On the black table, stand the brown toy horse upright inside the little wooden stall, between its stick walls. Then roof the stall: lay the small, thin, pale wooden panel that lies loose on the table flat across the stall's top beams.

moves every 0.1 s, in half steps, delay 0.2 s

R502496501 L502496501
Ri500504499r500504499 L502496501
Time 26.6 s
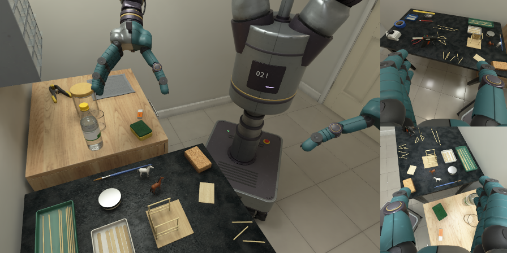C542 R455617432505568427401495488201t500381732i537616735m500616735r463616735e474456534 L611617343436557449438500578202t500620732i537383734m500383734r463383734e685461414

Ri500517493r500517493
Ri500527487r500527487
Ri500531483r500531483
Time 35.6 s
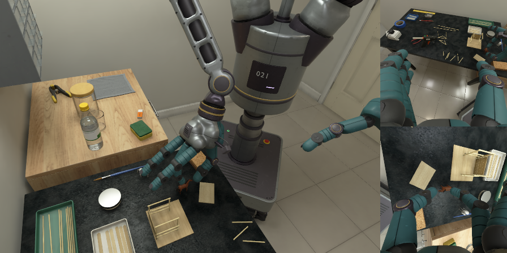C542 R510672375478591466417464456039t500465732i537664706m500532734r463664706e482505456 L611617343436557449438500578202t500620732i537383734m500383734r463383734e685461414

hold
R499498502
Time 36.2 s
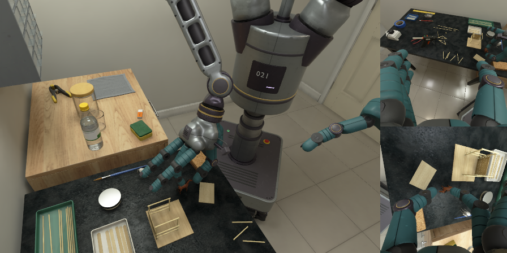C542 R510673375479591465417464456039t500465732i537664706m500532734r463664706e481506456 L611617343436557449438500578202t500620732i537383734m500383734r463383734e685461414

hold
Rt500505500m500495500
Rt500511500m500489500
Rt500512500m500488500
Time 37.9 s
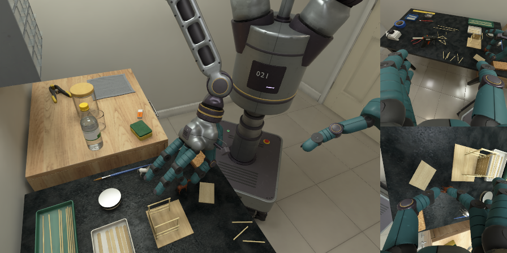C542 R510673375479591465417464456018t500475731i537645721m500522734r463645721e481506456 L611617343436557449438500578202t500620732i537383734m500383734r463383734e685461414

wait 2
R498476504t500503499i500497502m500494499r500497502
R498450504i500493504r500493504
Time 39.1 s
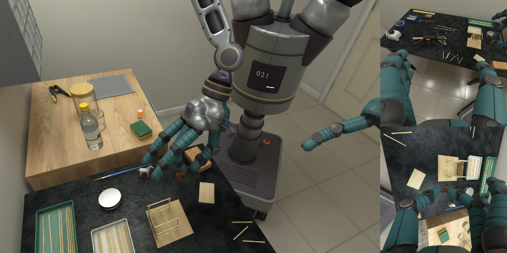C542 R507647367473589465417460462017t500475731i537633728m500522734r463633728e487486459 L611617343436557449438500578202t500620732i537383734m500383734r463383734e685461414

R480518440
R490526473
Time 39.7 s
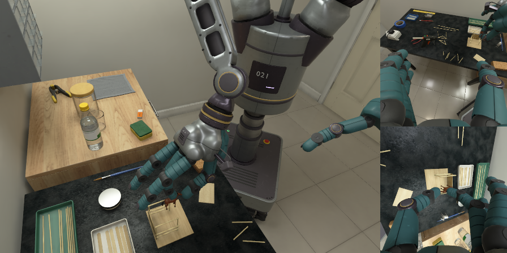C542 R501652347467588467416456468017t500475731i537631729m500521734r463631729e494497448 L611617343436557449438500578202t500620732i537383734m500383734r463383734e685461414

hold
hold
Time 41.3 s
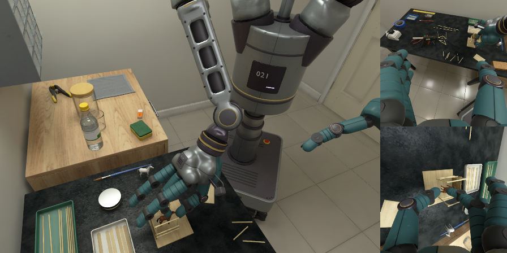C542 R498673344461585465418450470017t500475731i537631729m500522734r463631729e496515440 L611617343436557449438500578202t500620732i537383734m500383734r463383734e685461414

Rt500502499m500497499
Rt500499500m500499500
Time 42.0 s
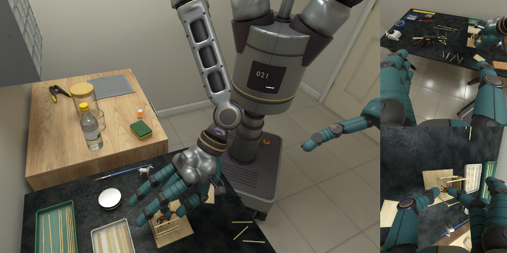C542 R498673344461585465418450470021t500474732i537631729m500523734r463631729e496515441 L611617343436557449438500578202t500620732i537383734m500383734r463383734e685461414

Rt500492500i500523486m500508500r500523486
Ri500524484r500524484
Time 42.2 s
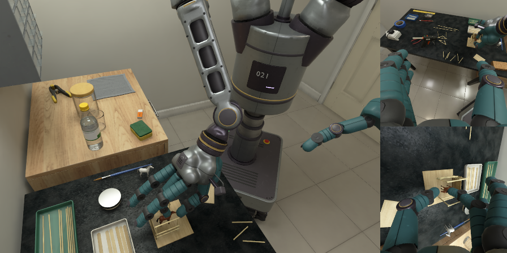C542 R498673344461585465418450470025t500472732i537632728m500526734r463632728e496515441 L611617343436557449438500578202t500620732i537383734m500383734r463383734e685461414

Ri500517488r500517488
Ri500510492r500510492
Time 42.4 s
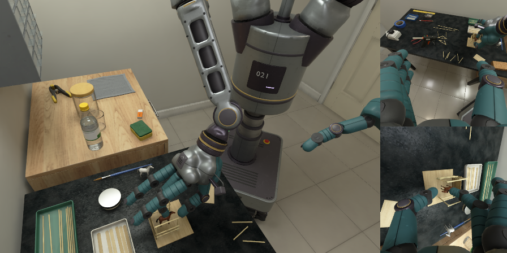C542 R498673344461585465418450470036t500466732i537649719m500531734r463649719e496515441 L611617343436557449438500578202t500620732i537383734m500383734r463383734e685461414

Rt500499500i500506495r500506495
hold
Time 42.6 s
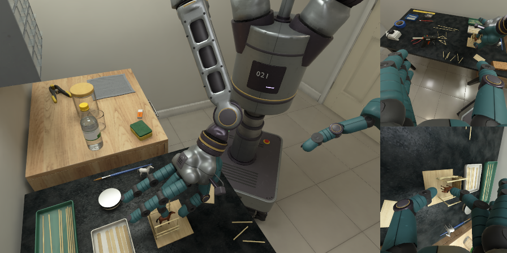C542 R498673344461585465418450470039t500465732i537660710m500533734r463660710e496515441 L611617343436557449438500578202t500620732i537383734m500383734r463383734e685461414

Ri500505495r500505495
Ri500504496r500504496
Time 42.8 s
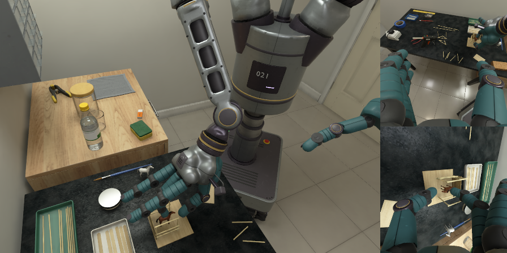C542 R498673344461585465418450470040t500465732i537661710m500533734r463661710e496515441 L611617343436557449438500578202t500620732i537383734m500383734r463383734e685461414

Ri500504496r500504496
Ri500505495r500505495
R501486503t500497500m500503500
R503466504
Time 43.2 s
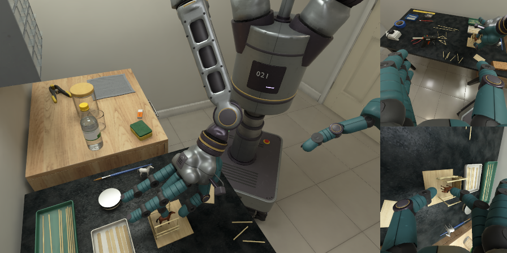C542 R498673344461585465418450470040t500464732i537660710m500533734r463660710e496515441 L611617343436557449438500578202t500620732i537383734m500383734r463383734e685461414

R505440504i500506495r500506495
R503418504r500504496
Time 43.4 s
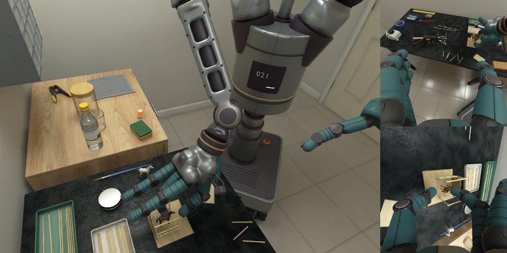C542 R498672344461585465418450470042t500463732i537660710m500534734r463660710e496515441 L611617343436557449438500578202t500620732i537383734m500383734r463383734e685461414

R508406511504504495500i500504497e497440521
R520404523510512489500e495442524
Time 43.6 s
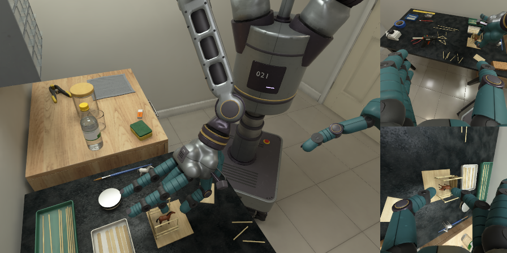C542 R499665345461585464419450470045t500462732i537663708m500535734r463663708e496510442 L611617343436557449438500578202t500620732i537383734m500383734r463383734e685461414

R538424537515520483500
R551456551516524479500i500503497
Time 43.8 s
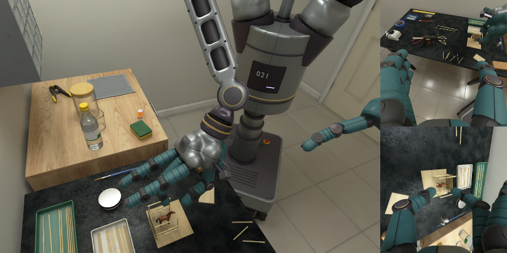C542 R500656346462586466417452471045t500462732i537664707m500536734r463664707e496503445 L611617343435557449438500578202t500620732i537383734m500383734r463383734e685461414

R560484557518526475500
R557496558518526475500i500506495
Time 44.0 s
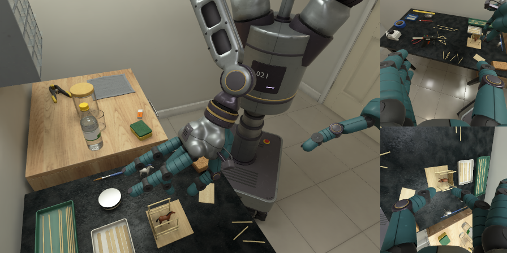C542 R505649350466590473412459476046t500462732i537660710m500536734r463664706e495496448 L611617343435557449438500578202t500620732i537383734m500383734r463383734e685461414

R555502557517526473500
R553508556515526472500i500502498
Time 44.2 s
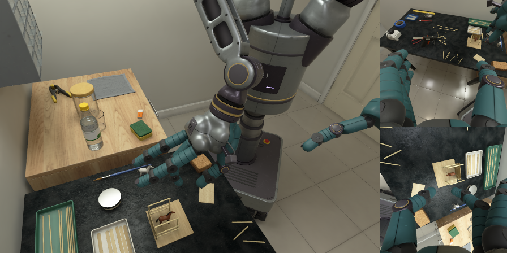C542 R511648357471594481407468482046t500462732i537661709m500536734r463664706e495494449 L611617343435557449438500578202t500620732i537383734m500383734r463383734e685461414

R548528553514526471500
R541552545514526471500
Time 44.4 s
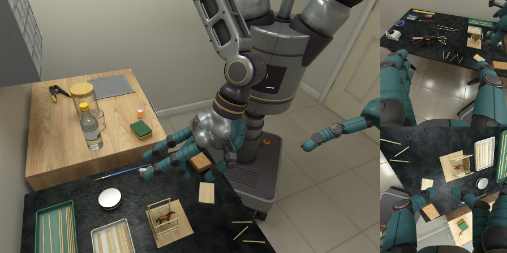C542 R517648362479597488403477490046t500461732i537665706m500536734r463664706e493494450 L611617343435557449438500578202t500620732i537383734m500383734r463383734e685461414

R527576532510524474500
R510590516508518477500
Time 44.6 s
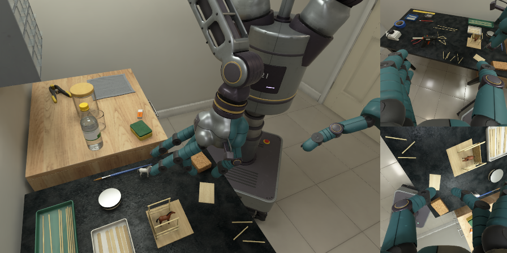C542 R522652368487599494401487498046t500461732i537664707m500536734r463664706e491496451 L611617343436557449438500578202t500620732i537383734m500383734r463383734e685461414

R501584507505512485500
R498564504
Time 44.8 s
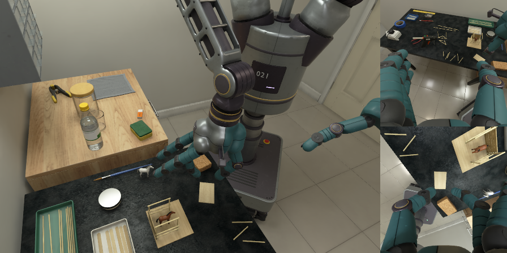C542 R525660370495600499400495506046t500461732i537664707m500536734r463664706e488503451 L611617343436557449438500578202t500620732i537383734m500383734r463383734e685461414

R501536503
hold
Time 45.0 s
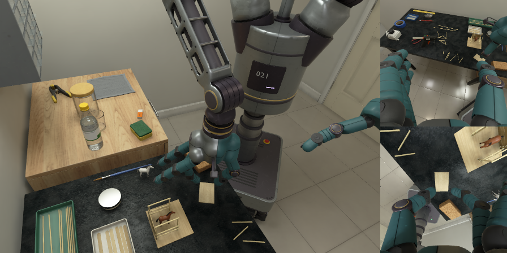C542 R525669370500600501400500510046t500461732i537664707m500536734r463664706e485512450 L611617343436557449438500578202t500620732i537383734m500383734r463383734e685461414

hold
hold
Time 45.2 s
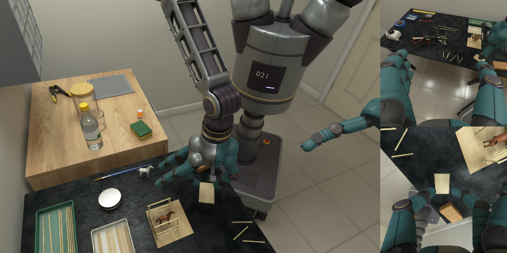C542 R525672370500600501400500510046t500461732i537664707m500536734r463664706e485516449 L611617343436557449438500578202t500620732i537383734m500383734r463383734e685461414

hold
R499516502
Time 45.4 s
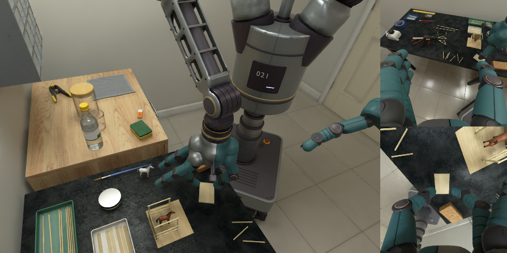C542 R525672371500600500400500510046t500461732i537664707m500536734r463664706e485515449 L611617343436557449438500578202t500620732i537383734m500383734r463383734e685461414

R499532502498500499500
R499538502
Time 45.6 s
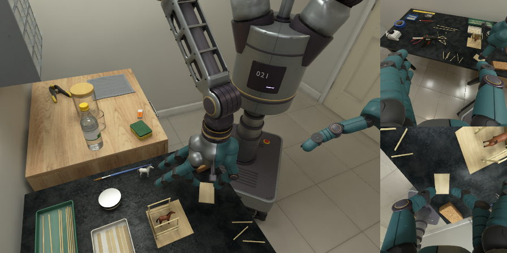C542 R525673371500600500400500510046t500461732i537664707m500536734r463664706e485515449 L611617343436557449438500578202t500620732i537383734m500383734r463383734e685461414

R497528501
R499522502
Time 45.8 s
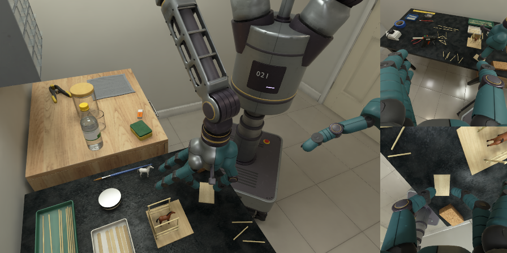C542 R525677371500600500400500510046t500461732i537664707m500536734r463664706e485518448 L611617343436557449438500578202t500620732i537383734m500383734r463383734e685461414

R500518504
R499510502
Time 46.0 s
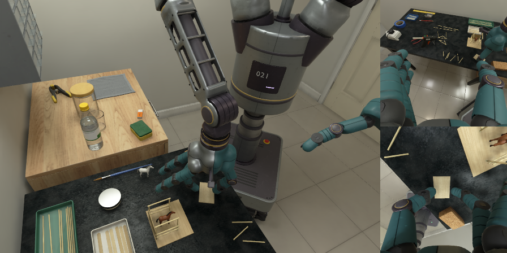C542 R525680370501600500400501509046t500461732i537664707m500536734r463664706e486520448 L611617343436557449438500578202t500620732i537383734m500383734r463383734e685461414

hold
hold
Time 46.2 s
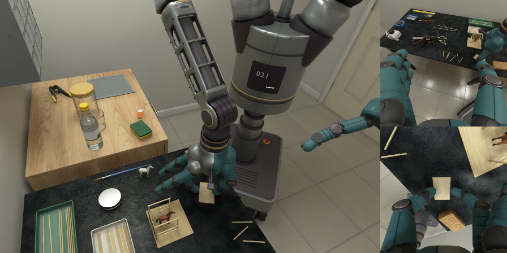C542 R525682371501600500400501510045t500462731i537664707m500536734r463664706e486522447 L611617343436557449438500578202t500620732i537383734m500383734r463383734e685461414

Rt500502500m500498500
Rt500504500m500496500
hold
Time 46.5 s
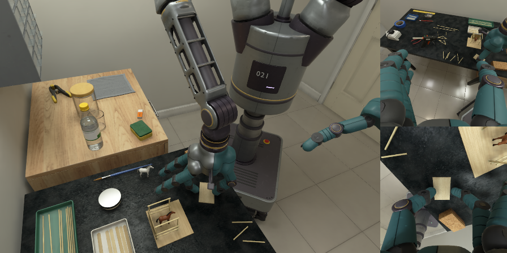C542 R525682370501600500400501509045t500462731i537664707m500536734r463664706e486522447 L611617343436557449438500578202t500620732i537383734m500383734r463383734e685461414

Rt500504500m500496500
R498500504t500504500m500496500
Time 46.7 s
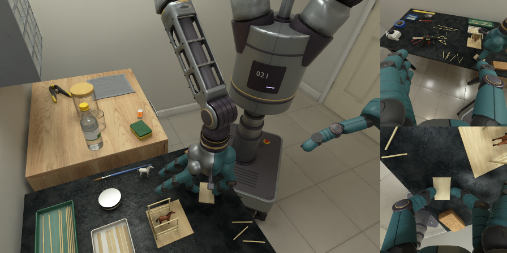C542 R525682370501600499400501509042t500463731i537664707m500533734r463664706e486522447 L611617343436557449438500578202t500620732i537383734m500383734r463383734e685461414

Rt500504500m500496500
Rt500504500m500496500
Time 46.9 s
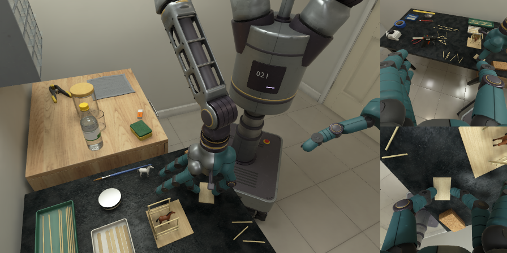C542 R525682370501600499400501509038t500465732i537664707m500531734r463664706e486522447 L611617343436557449438500578202t500620732i537383734m500383734r463383734e685461414

Rt500504500m500496500
Rt500504500m500496500
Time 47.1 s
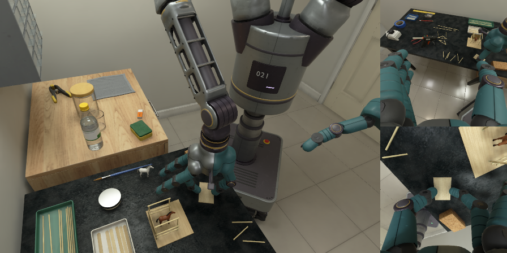C542 R525682370501600499400501510034t500466732i537664707m500529734r463664706e486522447 L611617343436557449438500578202t500620732i537383734m500383734r463383734e685461414

Rt500504500m500496500
Rt500504500m500496500
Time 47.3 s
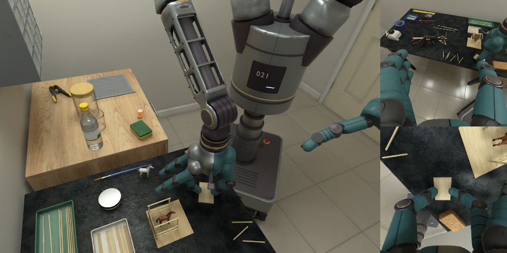C542 R525682370501600499400501510030t500468732i537664707m500527734r463664706e486522447 L611617343436557449438500578202t500620732i537383734m500383734r463383734e685461414

Rt500504500m500501500
Rt500501500m500499500
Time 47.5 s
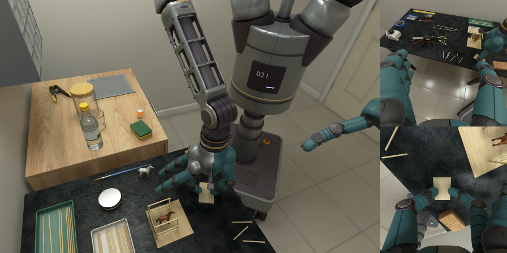C542 R525682370501600499400501510026t500470732i537664707m500525734r463664706e486522447 L611617343436557449438500578202t500620732i537383734m500383734r463383734e685461414

Rt500503499i500497503m500495498r500496503
Rt500505498i500491508m500490497r500490508
Rt500506498i500490508m500489497r500490508
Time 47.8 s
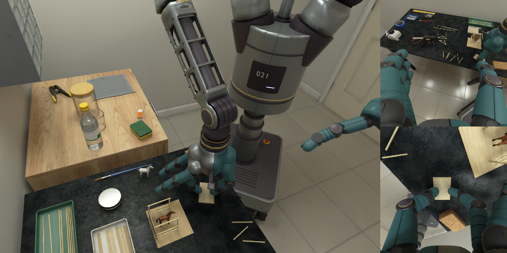C542 R525682370501600499400501510026t500471732i537664707m500525734r463664706e486522447 L611617343436557449438500578202t500620732i537383734m500383734r463383734e685461414

Ri500488509r500490508
Ri500490508r500490507
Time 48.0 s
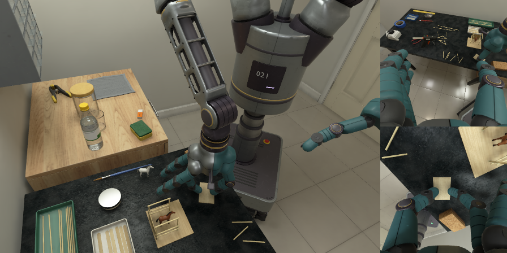C542 R525682370501600499400501510026t500471732i537659712m500525734r463658711e486522447 L611617343436557449438500578202t500620732i537383734m500383734r463383734e685461414

Ri500489507r500489507
Ri500489507r500489507
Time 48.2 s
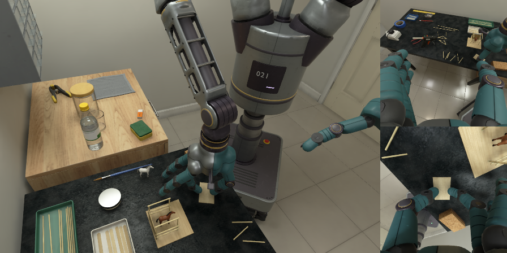C542 R525682370501600499400501510026t500470732i537651717m500525734r463652716e486522447 L611617343436557449438500578202t500620732i537383734m500383734r463383734e685461414

Ri500491506r500489507
R498500504i500489506r500489506
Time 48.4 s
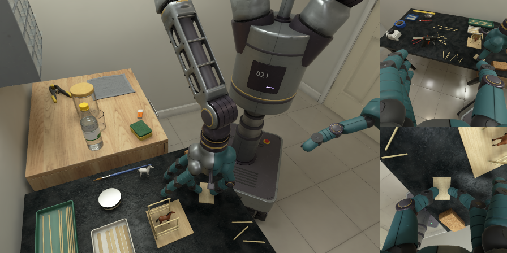C542 R525682370501600499400501510026t500470732i537644723m500525735r463645721e486522447 L611617343436557449438500578202t500620732i537383734m500383734r463383734e685461414

R498490504i500492504r500489506
R498478504m500490496r500490505
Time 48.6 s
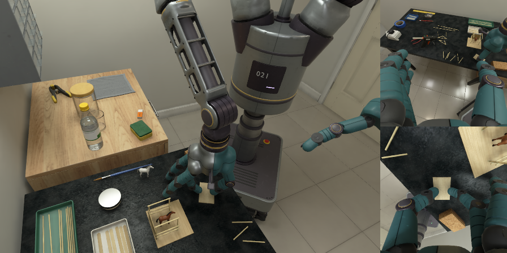C542 R525682370501600499400501510026t500470732i537639726m500525735r463638725e486522447 L611617343436557449438500578202t500620732i537383734m500383734r463383734e685461414

R499460502i500495502r500492504
R499446502i500494503r500494503
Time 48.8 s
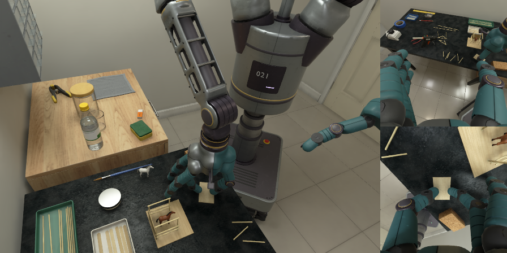C542 R525681370500600499400500510026t500470732i537632729m500525735r463631728e486522447 L611617343436557449438500578202t500620732i537383734m500383734r463383734e685461414

R501424503500494500500
R499406502502490501500i500496502
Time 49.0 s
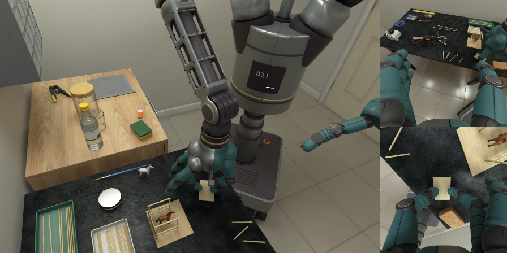C542 R525677370500600499400500510026t500470732i537630730m500525734r463626731e485519448 L611617343436557449438500578202t500620732i537383734m500383734r463383734e685461414

R488396492503484499500
R474400481503478499500
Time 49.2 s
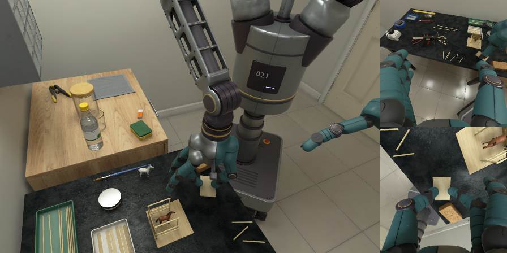C542 R525669371500600498400500507026t500470732i537626732m500525734r463624732e485514450 L611617343436557449438500578202t500620732i537383734m500383734r463383734e685461414

R448424460503474499500
R430452443501472498500
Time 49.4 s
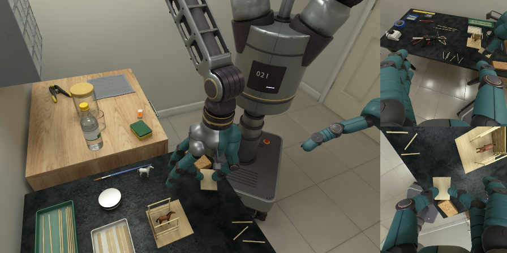C542 R524658369500600499400500501026t500470732i537625732m500525734r463624732e484507453 L611617343435557449438500578202t500620732i537383734m500383734r463383734e685461414

R416480434504472497500
R410496432501472498500
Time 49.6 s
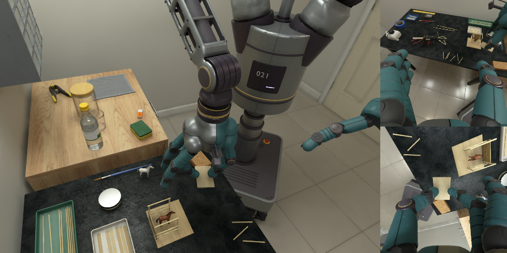C542 R518651365500600499400500491026t500470732i537625732m500525734r463624732e483505455 L611617343436557449438500578202t500620732i537383734m500383734r463383734e685461414

R411500430500472500500
R412500433497474501500
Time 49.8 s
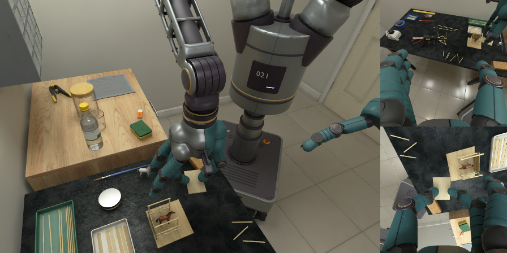C542 R509649357502600500402502480026t500470732i537625732m500525734r463624732e481509454 L611617343436557449438500578202t500620732i537383734m500383734r463383734e685461414

R420502436496480503500
R427512444496486505500
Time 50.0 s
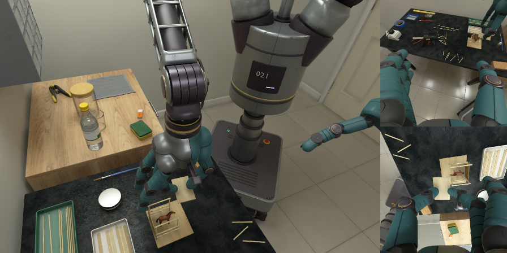C542 R500650350503600501405503470026t500470732i537625732m500525734r463624732e482516452 L611617343436557449438500578202t500620732i537383734m500383734r463383734e685461414

R455524464496492505500
R478532485496496505500
